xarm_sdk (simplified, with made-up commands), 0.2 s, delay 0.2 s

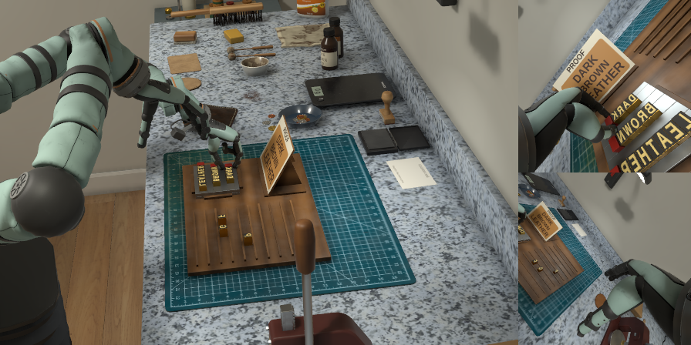R 419 -206 326, 0 0 -100, 100 0 0, 81, tips 13 -10 103, 18 89 104, 3 90 105. L 583 179 42, 3 1 -100, -99 16 -3, 7, tips 12 -26 104, 13 -54 105, 6 -38 53. Base. Camera 260 -1457 952, 20 85 -49, 96 -27 -6
right.set_servo_cartesian([419.3, -206.3, 326.2, 180.0, 0.0, 90.1])
right.set_gripper_position(850)
right.move_thumb(12.6, -10.3, 103.3)
right.move_index(17.8, 89.0, 104.3)
right.move_middle(3.4, 89.6, 105.3)
left.set_servo_cartesian([582.6, 179.1, 41.7, -178.5, 1.0, -99.0])
left.set_gripper_position(78)
left.move_thumb(12.4, -26.0, 104.0)
left.move_index(13.3, -54.0, 104.9)
left.move_middle(5.7, -38.0, 52.9)
base.move(0.0, 0.0, 0.0)

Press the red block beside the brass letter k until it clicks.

right.set_servo_cartesian([419.1, -206.3, 326.3, 180.0, 0.0, 90.1])
left.set_servo_cartesian([582.5, 179.3, 63.8, -180.1, 0.3, -99.9])
left.set_gripper_position(94)
left.move_thumb(12.4, -23.9, 104.1)
left.move_index(12.2, -54.2, 105.0)
left.move_middle(5.7, -36.5, 57.9)
